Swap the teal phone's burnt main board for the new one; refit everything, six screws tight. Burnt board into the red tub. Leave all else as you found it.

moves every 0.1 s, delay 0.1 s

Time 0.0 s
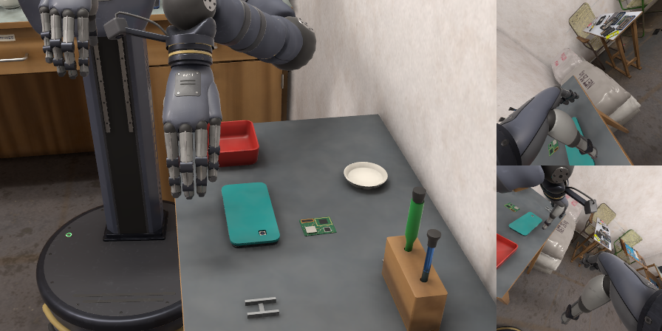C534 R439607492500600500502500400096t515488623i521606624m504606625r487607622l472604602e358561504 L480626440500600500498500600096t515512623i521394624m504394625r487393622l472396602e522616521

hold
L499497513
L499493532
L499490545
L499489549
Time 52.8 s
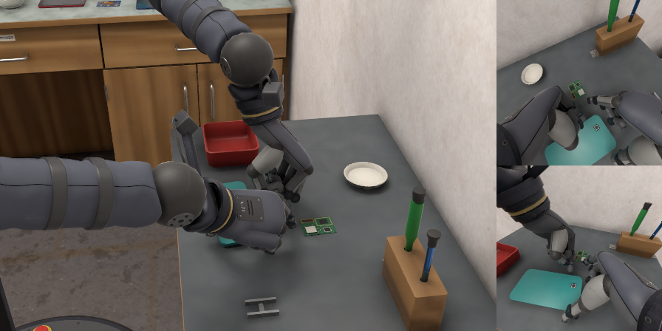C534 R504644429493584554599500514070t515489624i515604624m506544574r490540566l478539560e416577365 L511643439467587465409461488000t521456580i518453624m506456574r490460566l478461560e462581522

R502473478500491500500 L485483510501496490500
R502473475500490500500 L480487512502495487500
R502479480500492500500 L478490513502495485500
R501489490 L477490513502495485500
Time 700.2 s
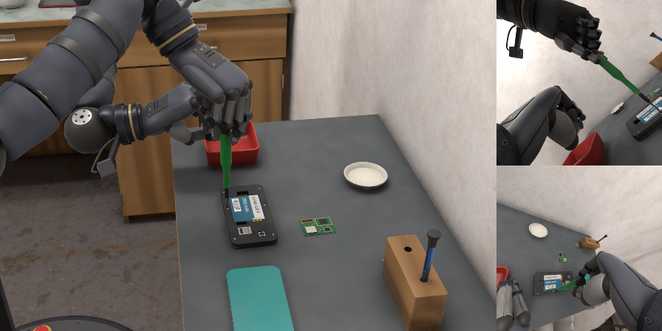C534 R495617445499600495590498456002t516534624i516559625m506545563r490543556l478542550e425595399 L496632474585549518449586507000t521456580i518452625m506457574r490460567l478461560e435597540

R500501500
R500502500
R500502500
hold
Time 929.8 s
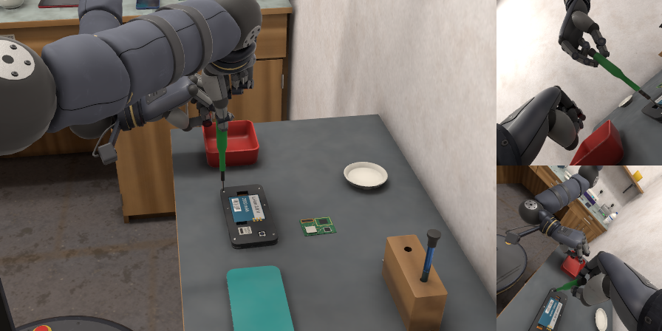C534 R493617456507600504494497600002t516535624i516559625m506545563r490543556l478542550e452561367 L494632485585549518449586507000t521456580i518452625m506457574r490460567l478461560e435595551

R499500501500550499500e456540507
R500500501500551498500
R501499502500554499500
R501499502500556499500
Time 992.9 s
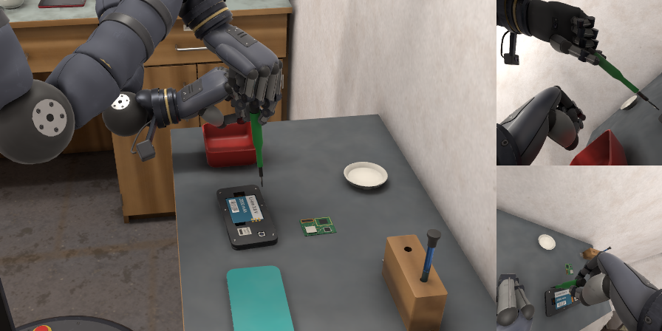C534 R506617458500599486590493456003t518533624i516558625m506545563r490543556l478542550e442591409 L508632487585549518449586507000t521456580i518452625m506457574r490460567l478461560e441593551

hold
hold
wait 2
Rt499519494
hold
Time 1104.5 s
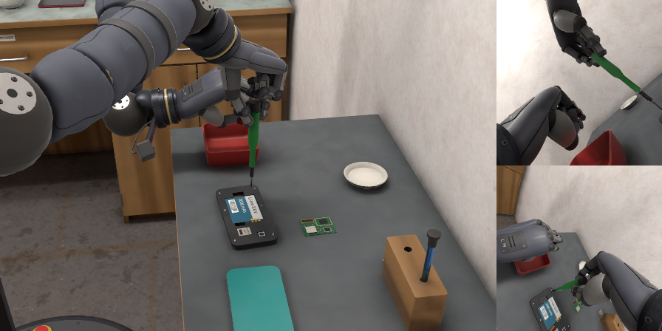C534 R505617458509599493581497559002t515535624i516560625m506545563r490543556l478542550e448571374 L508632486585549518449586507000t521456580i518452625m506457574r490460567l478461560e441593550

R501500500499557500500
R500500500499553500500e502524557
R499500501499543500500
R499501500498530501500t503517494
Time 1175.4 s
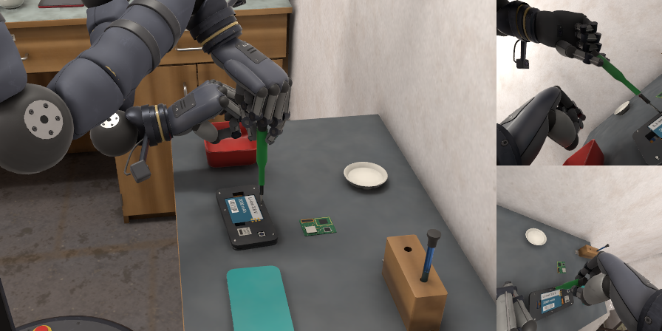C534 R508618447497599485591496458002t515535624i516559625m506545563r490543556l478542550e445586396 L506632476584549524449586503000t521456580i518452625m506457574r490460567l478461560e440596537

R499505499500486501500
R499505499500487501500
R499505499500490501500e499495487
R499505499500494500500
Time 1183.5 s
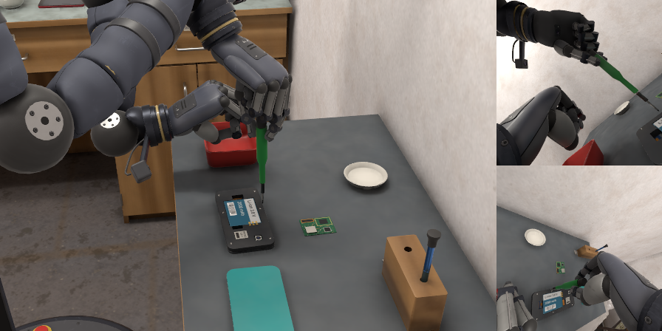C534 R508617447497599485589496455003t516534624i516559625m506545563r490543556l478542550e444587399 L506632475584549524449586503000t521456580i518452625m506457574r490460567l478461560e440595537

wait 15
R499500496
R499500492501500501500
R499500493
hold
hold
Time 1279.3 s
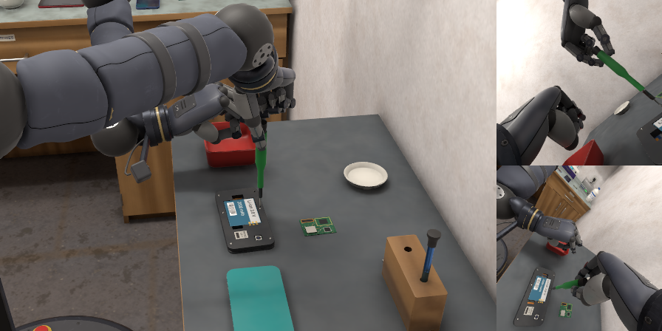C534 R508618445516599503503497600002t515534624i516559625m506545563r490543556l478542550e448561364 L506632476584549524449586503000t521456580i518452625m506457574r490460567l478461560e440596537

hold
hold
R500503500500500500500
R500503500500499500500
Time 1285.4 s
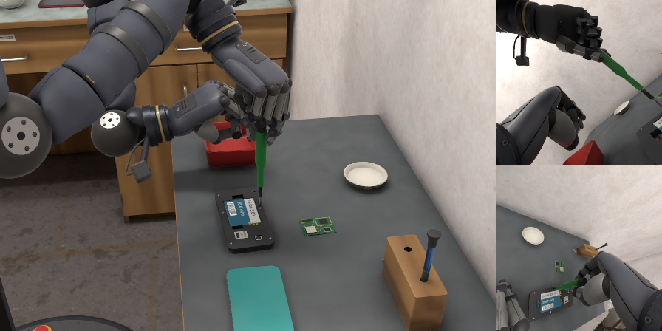C534 R507617445496599485589497455003t515534624i516559625m506545563r490543556l478542550e436592404 L506632475584549524449586503000t521456580i518452625m506457574r490460567l478461560e440595537

R500502500
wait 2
R500502500
hold
R499503500
R499503500500499500500
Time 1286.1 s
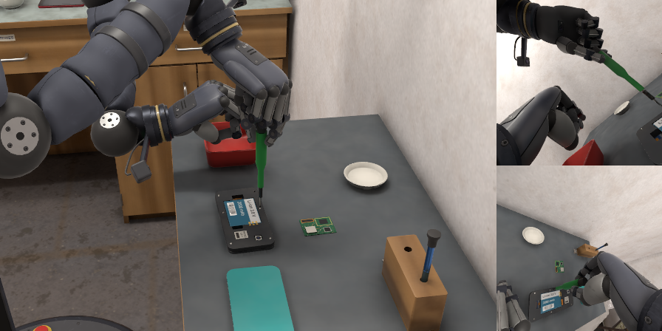C534 R507618445496599485589497455002t515534624i516559625m506545563r490543556l478542550e436592404 L506632476584549524449586503000t521456580i518452625m506457574r490460567l478461560e440595537

R499503499500494500500
R499503499500486500500
R499503499500477501500e497494472
R499503499500471501500
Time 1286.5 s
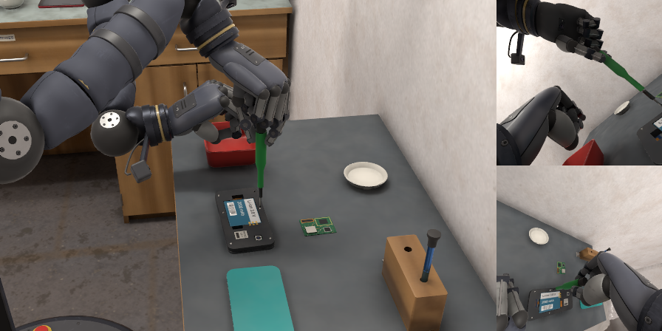C534 R507618445499599485595496468002t515534624i516559625m506545563r490543556l478542550e435592401 L506632476584549524449586503000t521456580i518452625m506457574r490460567l478461560e440595537

R499503498500468500500
R499503499500468500500
R499503500500474500500
R499503500500481501500
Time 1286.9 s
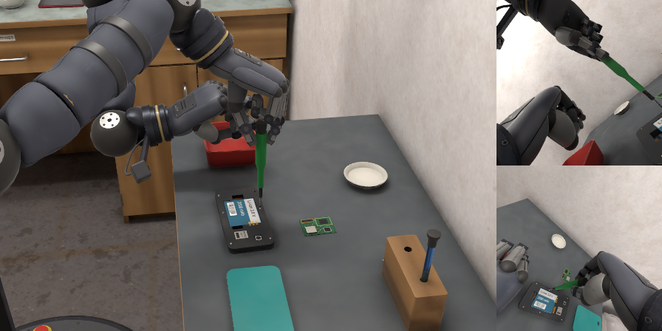C534 R507618445505599485599496512002t515534624i516559625m506545563r490543556l478542550e434588387 L506632475584549524449586503000t521456580i518452625m506457574r490460567l478461560e440595537

R499503500500489501500
hold
hold
R499503499500494500500
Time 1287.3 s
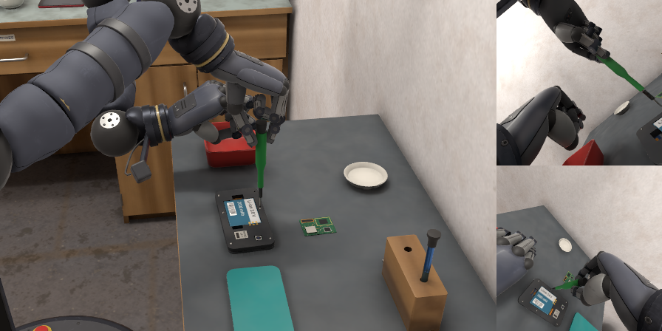C534 R507618445507599486597497525002t515534624i516559625m506545563r490543556l478542550e433585381 L506632476584549524449586503000t521456580i518452625m506457574r490460567l478461560e440595537

R499503499500486500500
R499503499500477500500e504483475
R500503498500471501500
R500503498500468501500
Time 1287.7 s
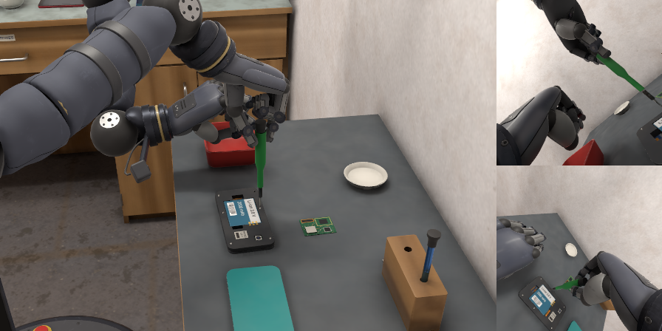C534 R507618445511599488588496548002t515534624i516559625m506545563r490543556l478542550e434581375 L506632476584549524449586503000t521456580i518452625m506457574r490460567l478461560e440596537

R500503499500468501500
R500503499500474500500
R500502499501481500500
R500502499501490501500
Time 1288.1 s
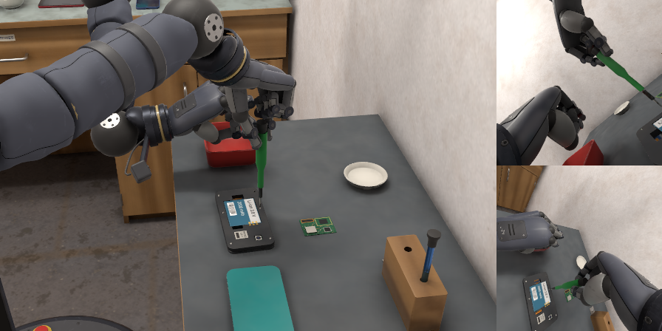C534 R508618445515599493561497579002t515534624i516559625m506545563r490543556l478542550e438572366 L506632475584549524449586503000t521456580i518452625m506457574r490460567l478461560e440596537

R500503499500496501500
hold
hold
R499503500500493500500
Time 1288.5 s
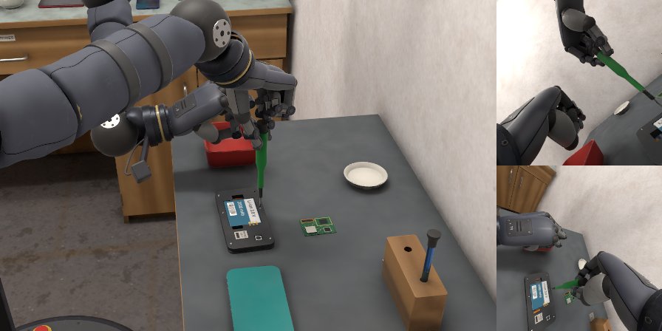C534 R508618445515599494556497583002t515534624i516559625m506545563r490543556l478542550e439569365 L506632475584549524449586503000t521456580i518452625m506457574r490460567l478461560e440596537

R499503499500486500500
R500503498500478501500
R500503499500471501500
R500503499500467500500
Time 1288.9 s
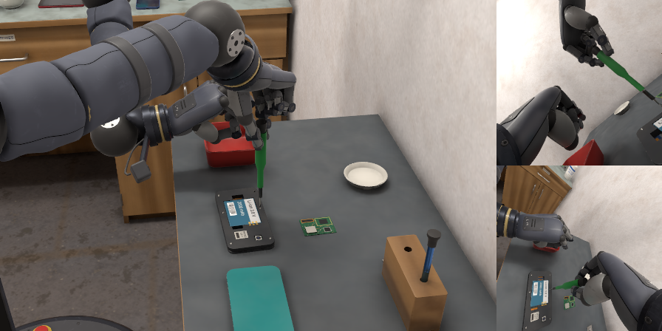C534 R507618445515599498535497594002t515534624i516559625m506545563r490543556l478542550e442566363 L506632475584549524449586503000t521456580i518452625m506457574r490460567l478461560e440596537

R500503499500468500500
R500502500500474501500
R500502500500481501500
R500503500500489500500
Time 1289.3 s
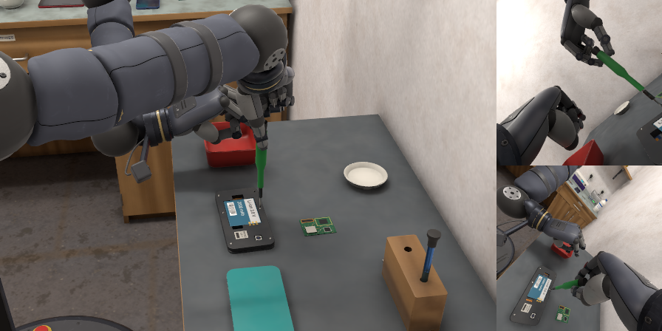C534 R508618445515599505491496600002t515534624i516559625m506545563r490543556l478542550e449562365 L506632476584549524449586503000t521456580i518452625m506457574r490460567l478461560e440596537

hold
R499502499
hold
R500503499499499501500
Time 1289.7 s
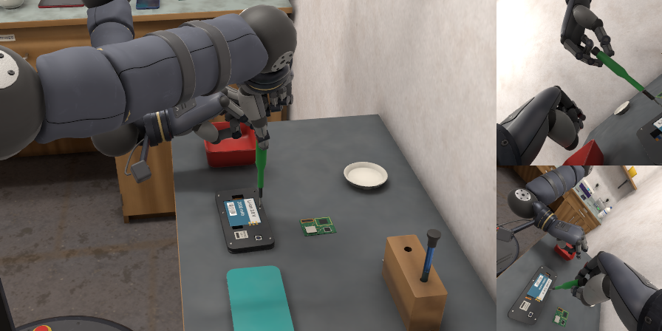C534 R508618445515599506488496599003t515534624i516559625m506545563r490543556l478542550e450562365 L506632475584549524449586503000t521456580i518452625m506457574r490460567l478461560e440596537

R500503499499493501500
R500503499500486500500t503518494
R500503499500477500500
R500503500499471500500
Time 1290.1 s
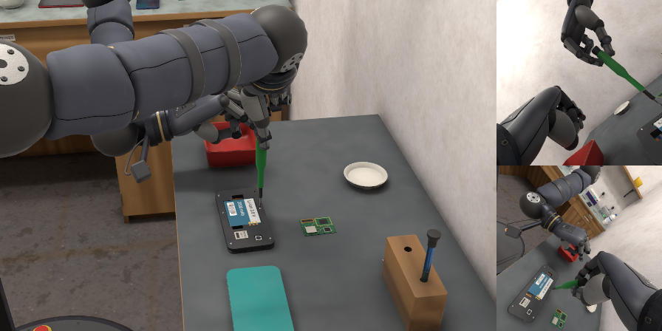C534 R508618445514599507474496597002t515534624i516559625m506545563r490543556l478542550e452561367 L506632475584549524449586503000t521456580i518452625m506457574r490460567l478461560e440596537

R501503500499468500500
R501503500500468501500
R501503500500473501500
R500502500499481500500
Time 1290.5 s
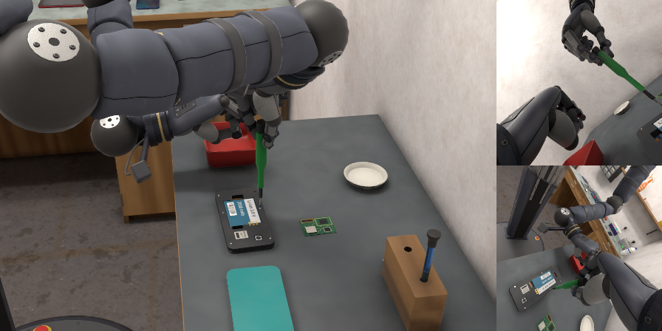C534 R508618445509599513432496573002t516534624i516559625m506545563r490543556l478542550e462560377 L506632476584549524449586503000t521456580i518452625m506457574r490460567l478461560e440596537

R499502499499490500500
R500503499500496500500
hold
hold
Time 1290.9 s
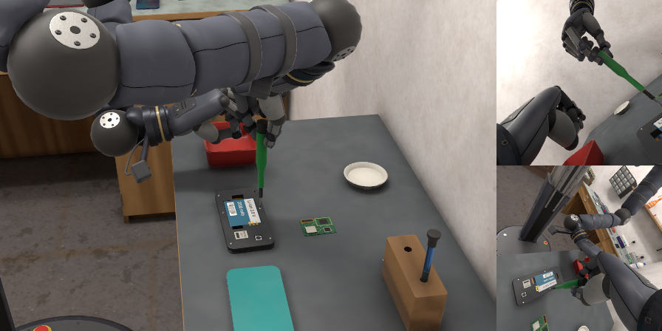C534 R508618445508599514425497567003t516534624i516559625m506545563r490543556l478542550e463560379 L506632475584549524449586503000t521456580i518452625m506457574r490460567l478461560e440596537

R500501500
R500500500
R500499500
hold
R499499500
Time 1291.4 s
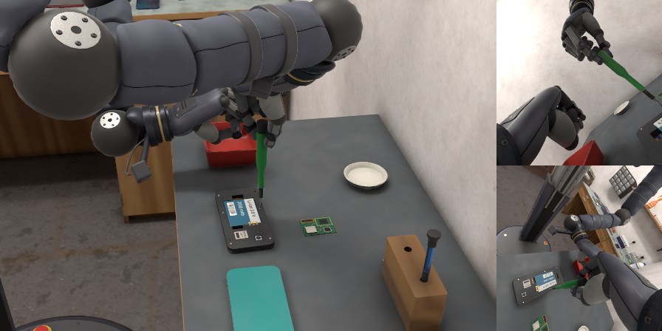C534 R508618445508599514425497567003t516534624i516559625m506545563r490543556l478542550e464560379 L506632475584549524449586503000t521456580i518452625m506457574r490460567l478461560e440596537

R499499500
R500499500
hold
hold
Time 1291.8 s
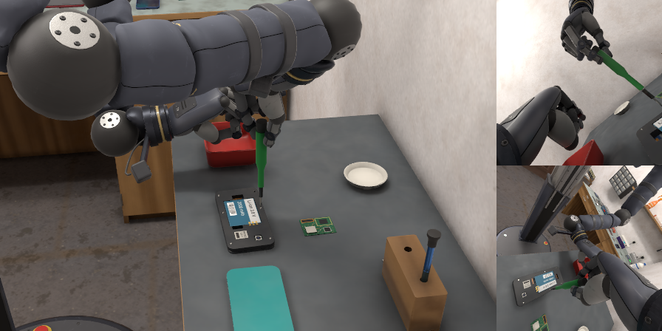C534 R508617445508599514425497567003t516534624i516559625m506545563r490543556l478542550e463560379 L506632475584549524449586503000t521456580i518452625m506457574r490460567l478461560e440596537

R500501500
R499501501
R499501501
hold
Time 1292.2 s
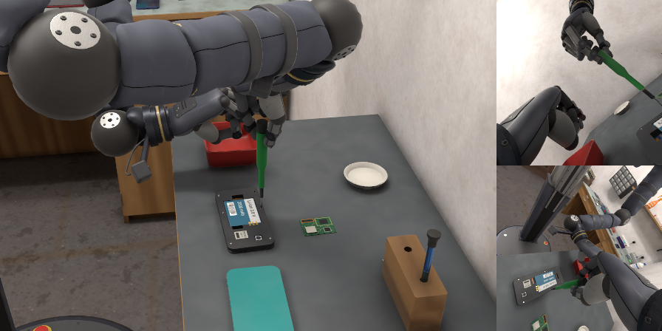C534 R508618445508599514425497567003t516534624i516559625m506545563r490543556l478542550e463560379 L506632475584549524449586503000t521456580i518452625m506457574r490460567l478461560e440596537

hold
hold
hold
R499501500
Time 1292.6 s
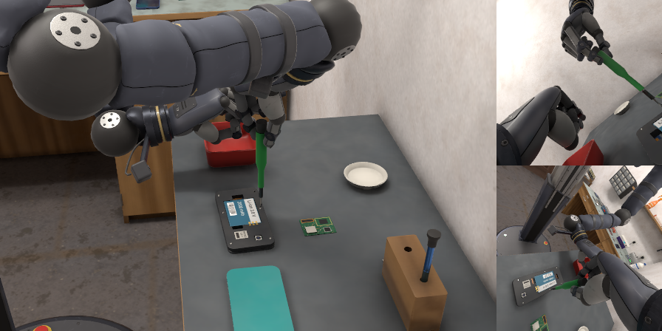C534 R508618445508599514425497567003t516534624i516559625m506545563r490543556l478542550e463560379 L506632475584549524449586503000t521456580i518452625m506457574r490460567l478461560e440596537

hold
hold
hold
R502500500
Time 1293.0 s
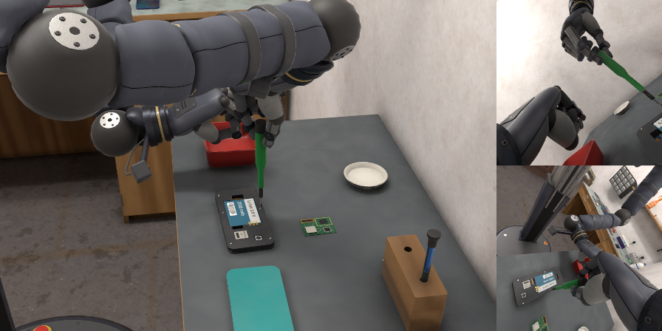C534 R507618445508599514425497567003t516534624i516559625m506545563r490543556l478542550e463560379 L506632475584549524449586503000t521456580i518452625m506457574r490460567l478461560e440596537

R504500501
R506500502
R507500502
R506500501
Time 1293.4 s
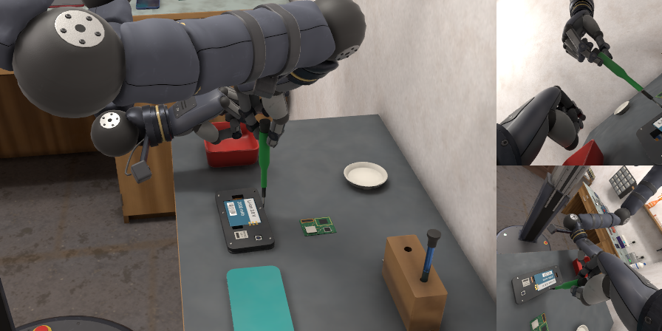C534 R509618446508599514425497566003t516534624i516559625m506545563r490543556l478542550e464560380 L506632475584549524449586503000t521456580i518452625m506457574r490460567l478461560e440596537

hold
hold
hold
hold
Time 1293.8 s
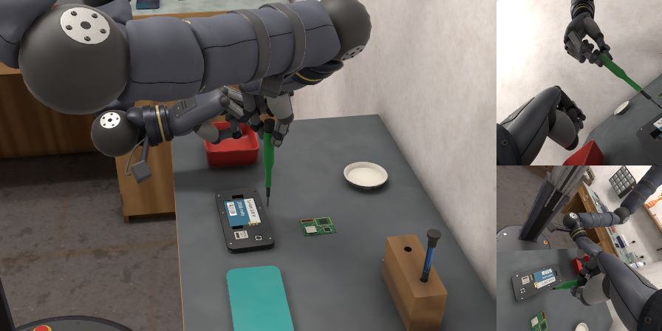C534 R510618446508599514425497566003t516534624i516559625m506545563r490543556l478542550e465560381 L506632475584549524449586503000t521456580i518452625m506457574r490460567l478461560e440596537

hold
R500491500500515500500e492497485 L501499498500501500500
R502482498500531501500e484495472 L503497496500503500500
R508477490500537501500 L503496494500504500500
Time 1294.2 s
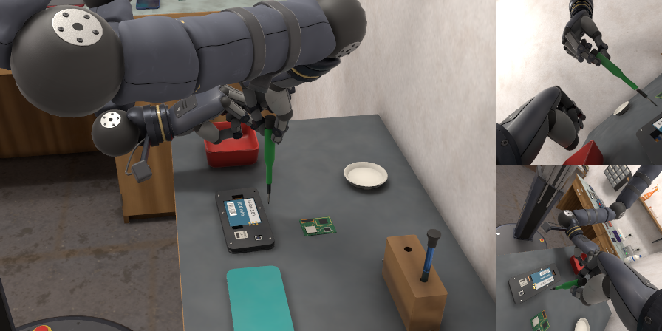C534 R511615446510599512436497577003t516534624i516559625m506545563r490543556l478542550e464559379 L507632475584549523449586503000t521456580i518452625m506457574r490460567l478461560e440596537

R515477484501538500500 L502496494500504500500
R522478480501538500500 L503497494500504500500
R526480477500537500500 L504497495500504500500
R528482476500537500500t501518494i503481493 L504497495500505500500
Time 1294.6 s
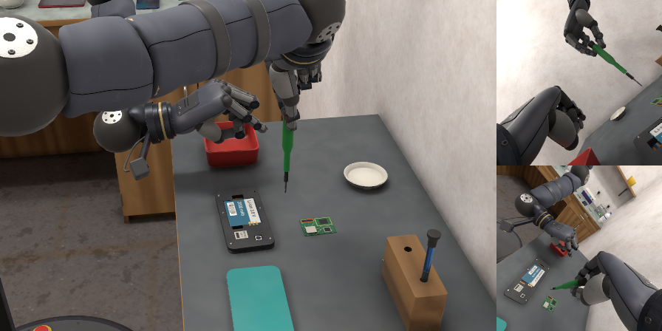C534 R518606438514599506487496599003t516534624i516559625m506545563r490543556l478542550e456556367 L508630472585549518449586506000t521456580i518452625m506457574r490460567l478461560e442595538

R528484476500538500500 L504497495500505500500
R529488475500538500500 L503496495500504500500
R530492475500537499500e497491492 L503496494500504500500
R530497474500537499500 L503497494500504500500
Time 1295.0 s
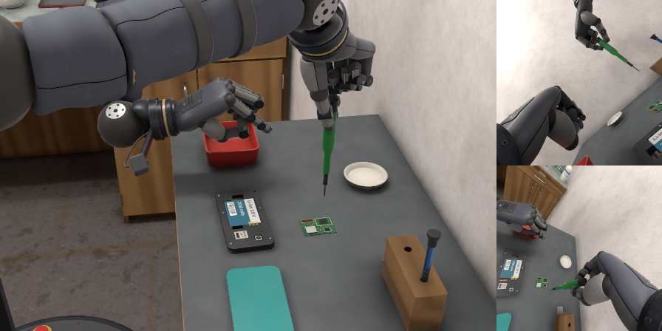C534 R531600427515599497541496591003t515534624i516559625m506545563r490543556l478542550e451553361 L509629469586549513450586510000t521456580i518452625m506457574r490460567l478461560e444594539

R531499474500537500500 L504497495500504500500
R531501473500538500500 L503497495500504500500
R531501473500538500500 L503497495500504500500
R530502474499535500500 L503497495500505500500
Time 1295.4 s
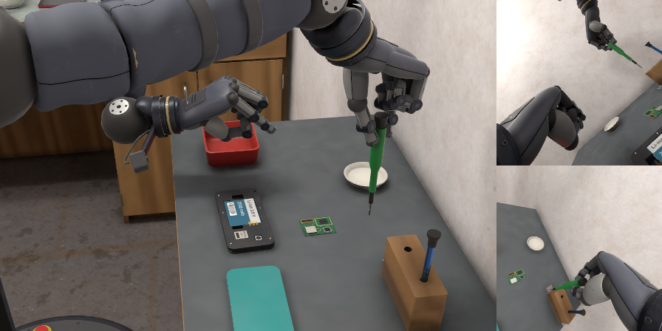C534 R544599415512599490583496556003t515534624i516559625m506545563r490543556l478542550e452551360 L511628467587549508450586513000t521456580i518452625m506457574r490460567l478461560e446593540

R528503477499530500500 L503496495500505500500
R518508485499519500500 L504496495500504500500
R507513494 L504497495500503500500
R501511499 L502498497500502500500
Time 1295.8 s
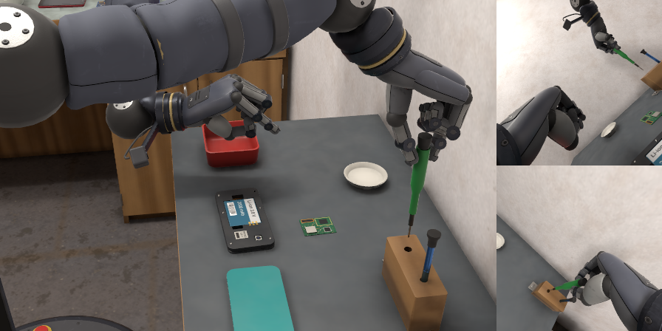C534 R553601406507599487597496523003t515534624i516559625m506545563r490543556l478542550e456554366 L512626464587549502451586516000t521456580i518452625m506457574r490460567l478461560e447592541

hold
hold
R499500500 L499500500
R500501500
R500507499
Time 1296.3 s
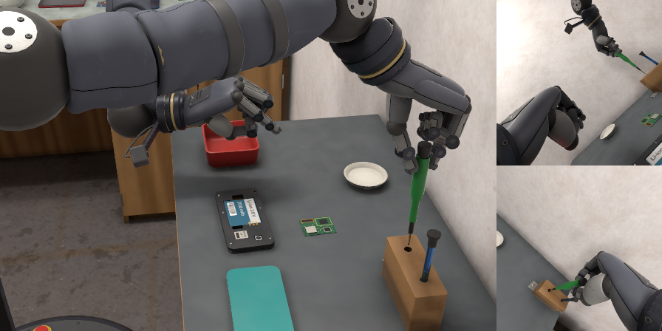C534 R553603406507599486597496523003t515534624i516559625m506545563r490543556l478542550e457555367 L512626464587549501451586517000t521456580i518452625m506457574r490460567l478461560e448592542

R499513499
R499516500
R500516501
R500518501
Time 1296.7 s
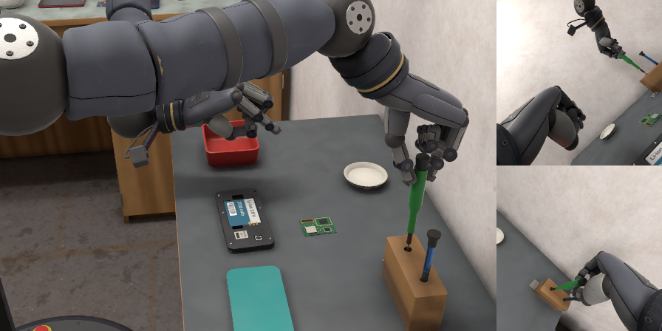C534 R553608406507599486597496523003t515534624i516559625m506545563r490543556l478542550e456557367 L512626464587549501451586517000t521456580i518452625m506457574r490460567l478461560e448592541

R500517500
R500510500
hold
hold
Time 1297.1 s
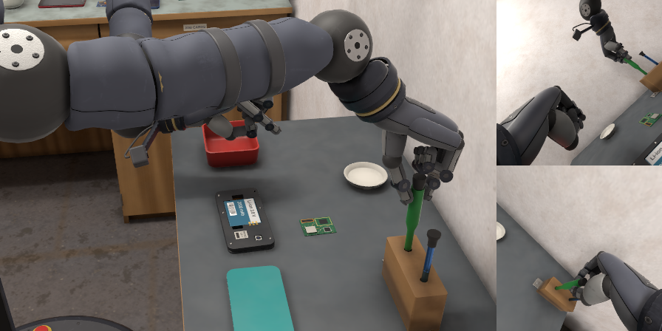C534 R553615406507599486597496523003t515534624i516559625m506545563r490543556l478542550e456559369 L512626464587549501451586517000t521456580i518452625m506457574r490460567l478461560e448592541

hold
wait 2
R500501501
R500502500
R499503500
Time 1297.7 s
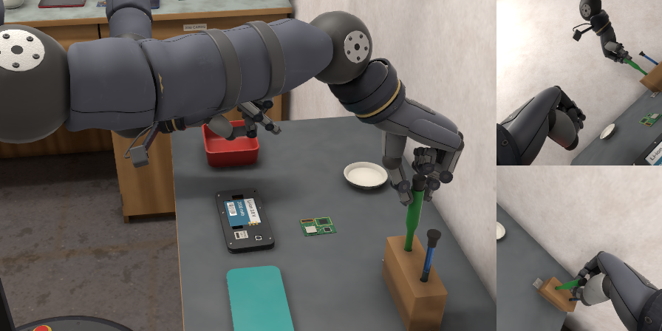C534 R553615406507599486597496523003t515534624i516559625m506545563r490543556l478542550e456559369 L512626464587549501451586517000t521456580i518452625m506457574r490460567l478461560e448592541

R499503500
R500502500
hold
hold
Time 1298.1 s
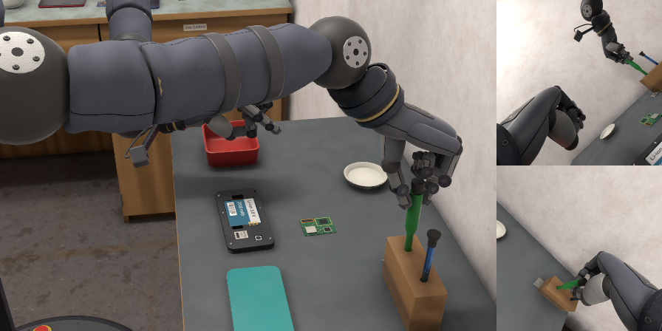C534 R553616406507599486597496523003t515534624i516559625m506545563r490543556l478542550e455560369 L512626464587549501451586517000t521456580i518452625m506457574r490460567l478461560e448592541

hold
R500503501
R500506501
R500508500
R500507500
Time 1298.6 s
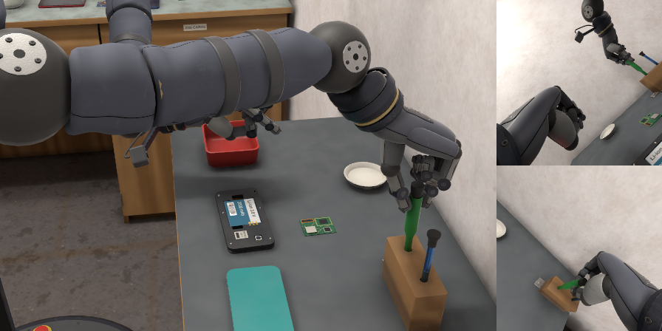C534 R553618406507599486597496523003t515534624i516559625m506545563r490543556l478542550e456561370 L512626464587549501451586517000t521456580i518452625m506457574r490460567l478461560e448592541

R499505500
hold
hold
hold
Rt501509497i502491497
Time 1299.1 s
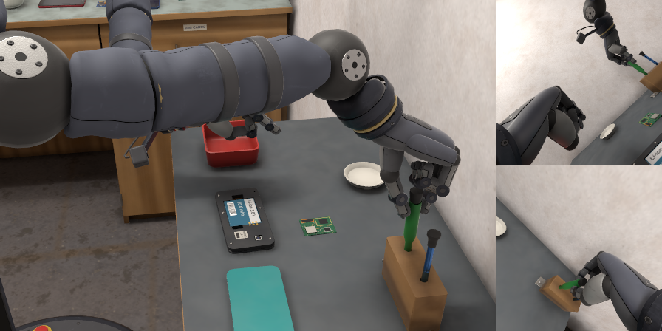C534 R553619406507599486597496523003t515534624i516559625m506545563r490543556l478542550e455561370 L512626464587549501451586517000t521456580i518452625m506457574r490460567l478461560e448592541

Rt500499500i500499500
Rt500498500i500501500
Rt500498500i499503500
Rt500497500i499504500
Rt500493500i499508500m500500502r500499502l500499501
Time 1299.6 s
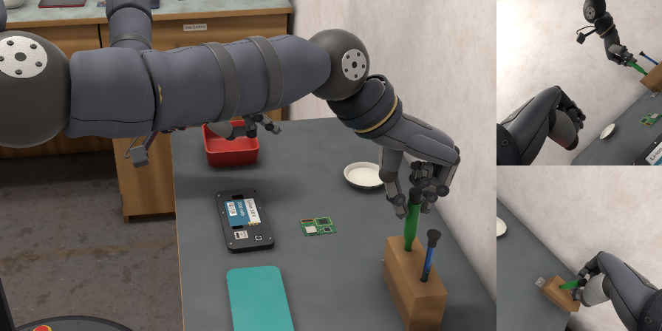C534 R553619406507599486597496523007t515531625i515561626m506545563r490543556l478542550e455561370 L512626464587549501451586517000t521456580i518452625m506457574r490460567l478461560e448592541

Rt500490500i500511500m500501504r500497503l501498505
Rm500499504r500499505l500498504
Rm500498507r500499503l501498506
Rm500498507r500500502l500500503
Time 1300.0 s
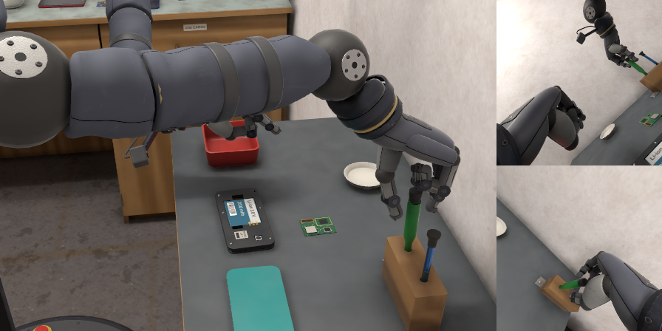C534 R553619406507599486597496523021t515522625i515572626m506545567r490541560l478540554e455561370 L512626464587549501451586517000t521456580i518452625m506457574r490460567l478461560e448592541

Rm500500506r500501504l500500503
Rm500500503r500501504l501500502
Rl501500502
Rm500500501r500500502
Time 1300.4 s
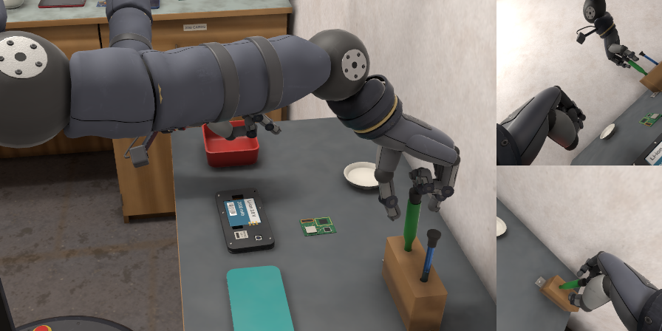C534 R553619406507599486597496523022t515521624i515573626m506544573r490542563l478540558e455561370 L512626464587549501451586517000t521456580i518452625m506457574r490460567l478461560e448592541

Rr500499501l500500501
hold
hold
Rm499500501r500499501
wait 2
R500488500
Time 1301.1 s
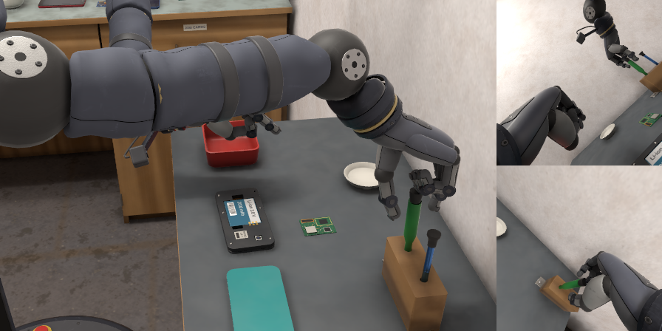C534 R553619406507599486597496523022t515521624i515573626m506543574r490540566l478539559e455561370 L512626464587549501451586517000t521456580i518452625m506457574r490460567l478461560e448592541

R500476500e502489493
R501470500e503486492
R500472500m501500500
R500483500
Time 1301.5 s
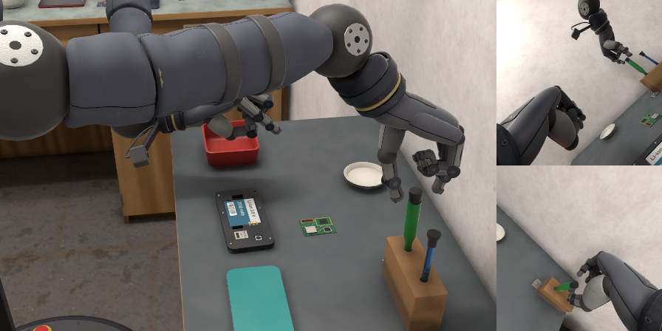C534 R553610406507599486597496523022t515521624i515573626m506543575r490540566l478539559e456556367 L512626464587549501451586517000t521456580i518452625m506457574r490460567l478461560e448592541

R500494500
hold
hold
R479499506t500496500i500504500 L500500495497499507500
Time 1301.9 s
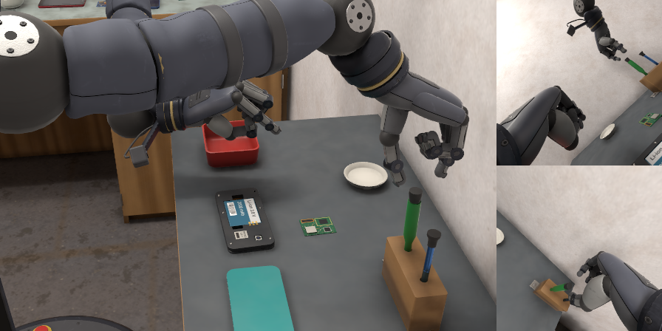C534 R553607406507599486597496523022t515521624i515573626m507543575r490540566l478539559e456556367 L512626464587549501451586517000t521456580i518452625m506457574r490460567l478461560e448592541

R457498512t500488500i500512500 L499501491494498514500
R447498514501500500500t500480500i500520500 L497500488493498517500
R448499514502500501500t500480500i500519500 L496501488494498518500e500501496
R452507513507501502500 L498501489494498518500e501500495
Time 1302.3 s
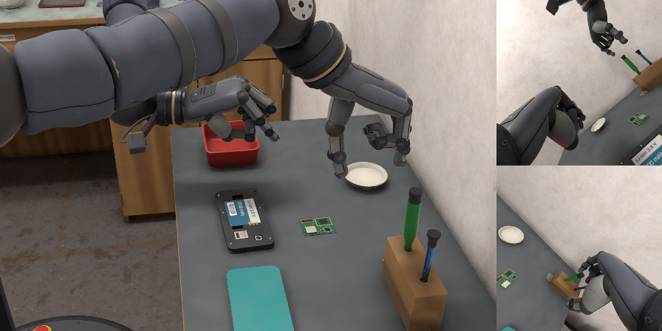C534 R536606411508599487597496523044t515507625i515588626m507543575r490540566l478539559e448557361 L511627460576566499435575509000t521456580i518452625m506457574r490460567l478461560e447593540

R457515512512501504500 L500501489493498518500e500501494
R466520509515501505500 L500502489493497517500e500501492
R474522506517501505500 L499502489493497517500
R479523504518501505500 L499502489493498517500
